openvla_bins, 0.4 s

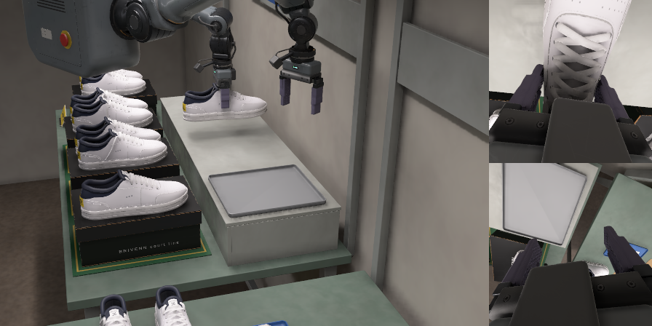R 150 -157 1714, 0 91 42, 72 28 -63, 94. L -77 -221 2270, 0 91 42, 22 41 -89, 74. Base. Camera 1004, 0 -91 -42

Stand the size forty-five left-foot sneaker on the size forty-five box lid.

128 128 128 128 128 128 255 128 83 107 128 128 128 171 128 128 128
